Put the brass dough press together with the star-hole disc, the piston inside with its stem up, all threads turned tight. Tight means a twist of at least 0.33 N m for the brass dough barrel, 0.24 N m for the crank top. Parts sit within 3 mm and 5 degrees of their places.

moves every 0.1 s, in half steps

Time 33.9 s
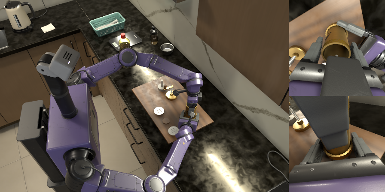C548 R547791475527533590596500471071e492756354 L547779473500600500486500401071e469702496

hold
L500500500500500500481
hold
hold
hold
L500500500500508500500
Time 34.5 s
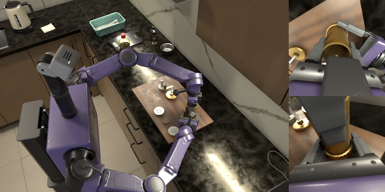C548 R547791475527533590596500471071e492756354 L547779473500600500486500401060e469702496

L500502500500548500490e501498497
L500504500500594500500
L500504500500634500500
L500504500500654500500
L499504498500662500500
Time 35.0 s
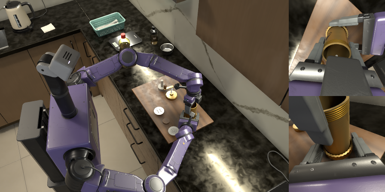C548 R547791475527533590596500471071e492756354 L547779473500600500430500429060e469703497

L499504498500664500500
L499504498500666500500
L499504498500666500500
L499504498500668500500
L499504498500668500500
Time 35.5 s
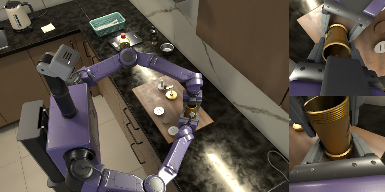C548 R547791475527533590596500471071e492756354 L547779473500600500403500525060e469704499

L499504498500668500500
L499504498500668500500
L499504498500668500500
L499504498500668500500e500500500
L499504498500666500500
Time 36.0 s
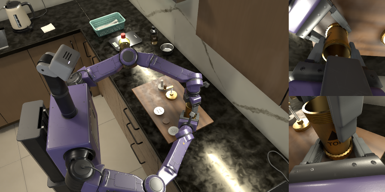C548 R547791475527533590596500471071e492756354 L547779473500600500475500597060e469706500

L499504498500666500500
L499504498500666500500
L499504498500668500500
L500504500500668500500
L500504500500668500500
